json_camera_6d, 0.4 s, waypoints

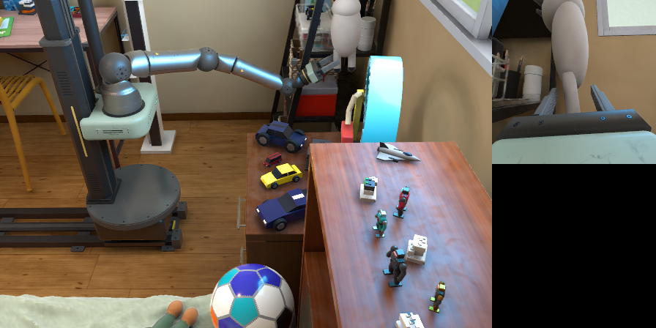R 363 -427 1827, 84 -45 -32, -3 54 -84, 64. Camera 1065, -3 -80 -60
{"arm": {"position": [0.363, -0.427, 1.827], "rotation": [-0.549, -0.710, -0.441, -0.026, 0.543, -0.840], "gripper": 0.064}}

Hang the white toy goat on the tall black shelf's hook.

{"arm": {"position": [0.354, -0.422, 1.831], "rotation": [-0.544, -0.713, -0.443, -0.027, 0.542, -0.840], "gripper": 0.064}}
